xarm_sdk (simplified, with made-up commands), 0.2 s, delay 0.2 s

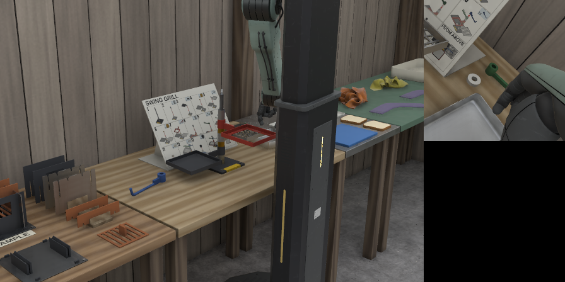R 326 -463 87, 2 7 -100, 99 16 3, 35, tips 20 19 149, 19 93 150, 8 52 89, -13 48 79. Base. Camera -1036 1687 887, 58 -74 -33, -79 -62 0
arm.set_servo_cartesian([326.3, -463.4, 87.4, 178.4, -4.0, 99.1])
arm.set_gripper_position(256)
arm.move_thumb(19.6, 18.8, 148.6)
arm.move_index(19.5, 92.7, 149.9)
arm.move_middle(8.0, 52.4, 89.4)
arm.move_ring(-13.3, 48.5, 79.3)
base.move(0.0, 0.0, 0.0)

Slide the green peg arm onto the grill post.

arm.set_servo_cartesian([428.9, -452.2, 78.7, 178.1, -6.0, 91.2])
arm.set_gripper_position(255)
arm.move_thumb(19.7, 18.9, 148.6)
arm.move_index(19.4, 92.8, 149.9)
arm.move_middle(8.0, 52.1, 89.1)
arm.move_ring(-13.3, 48.5, 79.4)
